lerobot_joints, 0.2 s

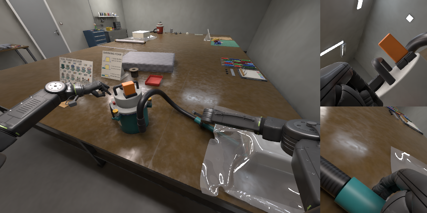R joints 82 45 -108 87 42 -62 110, 617 -282 18, 12 12 -98, 73 -69 0, 31, tips 13 18 104, 19 62 105, 4 60 105, -8 34 49, -18 34 44. L joints 68 61 -62 76 144 -48 -70, 622 274 254, 36 -53 -76, -43 63 -65, 0, tips 17 -37 68, 14 -40 104, 5 -37 63, -8 -33 55, -18 -32 50. Torso joints 754. Base. Head 0 40. Camera 140 1 573, 76 0 -65, 0 -100 0
{"right_j1.pos": 82.0, "right_j2.pos": 45.3, "right_j3.pos": -108.3, "right_j4.pos": 87.2, "right_j5.pos": 42.1, "right_j6.pos": -61.6, "right_j7.pos": 110.5, "right_grip.pos": 38, "right_thumb_x.pos": 13.1, "right_thumb_y.pos": 17.6, "right_thumb_z.pos": 104.4, "right_index_x.pos": 18.9, "right_index_y.pos": 61.8, "right_index_z.pos": 105.2, "right_middle_x.pos": 3.7, "right_middle_y.pos": 60.3, "right_middle_z.pos": 104.9, "right_ring_x.pos": -8.3, "right_ring_y.pos": 33.7, "right_ring_z.pos": 49.0, "right_little_x.pos": -17.9, "right_little_y.pos": 33.6, "right_little_z.pos": 43.9, "left_j1.pos": 68.1, "left_j2.pos": 61.2, "left_j3.pos": -61.6, "left_j4.pos": 76.1, "left_j5.pos": 144.4, "left_j6.pos": -47.8, "left_j7.pos": -69.7, "left_grip.pos": 0, "left_thumb_x.pos": 17.5, "left_thumb_y.pos": -36.9, "left_thumb_z.pos": 67.7, "left_index_x.pos": 14.5, "left_index_y.pos": -39.8, "left_index_z.pos": 104.5, "left_middle_x.pos": 4.8, "left_middle_y.pos": -36.6, "left_middle_z.pos": 62.9, "left_ring_x.pos": -8.3, "left_ring_y.pos": -33.3, "left_ring_z.pos": 55.3, "left_little_x.pos": -18.4, "left_little_y.pos": -32.2, "left_little_z.pos": 50.5, "t1.pos": 753.8, "forward.pos": 0.0, "left.pos": 0.0, "turn_left.pos": 0.0, "pan.pos": 0.0, "tilt.pos": 40.2}

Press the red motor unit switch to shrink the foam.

{"right_j1.pos": 82.3, "right_j2.pos": 48.2, "right_j3.pos": -108.8, "right_j4.pos": 91.7, "right_j5.pos": 40.5, "right_j6.pos": -59.5, "right_j7.pos": 108.1, "right_grip.pos": 20, "right_thumb_x.pos": 16.1, "right_thumb_y.pos": 56.6, "right_thumb_z.pos": 86.4, "right_index_x.pos": 17.5, "right_index_y.pos": 40.4, "right_index_z.pos": 98.5, "right_middle_x.pos": 4.1, "right_middle_y.pos": 40.3, "right_middle_z.pos": 96.9, "right_ring_x.pos": -8.3, "right_ring_y.pos": 34.7, "right_ring_z.pos": 47.2, "right_little_x.pos": -17.6, "right_little_y.pos": 33.7, "right_little_z.pos": 43.7, "left_j1.pos": 68.1, "left_j2.pos": 61.2, "left_j3.pos": -61.6, "left_j4.pos": 76.2, "left_j5.pos": 144.4, "left_j6.pos": -47.8, "left_j7.pos": -69.7, "left_grip.pos": 0, "left_thumb_x.pos": 17.5, "left_thumb_y.pos": -37.0, "left_thumb_z.pos": 67.8, "left_index_x.pos": 13.9, "left_index_y.pos": -40.7, "left_index_z.pos": 105.1, "left_middle_x.pos": 4.8, "left_middle_y.pos": -36.6, "left_middle_z.pos": 62.8, "left_ring_x.pos": -8.3, "left_ring_y.pos": -33.3, "left_ring_z.pos": 55.3, "left_little_x.pos": -18.4, "left_little_y.pos": -32.2, "left_little_z.pos": 50.4, "t1.pos": 753.8, "forward.pos": 0.1, "left.pos": 0.1, "turn_left.pos": 0.0, "pan.pos": 0.0, "tilt.pos": 40.2}
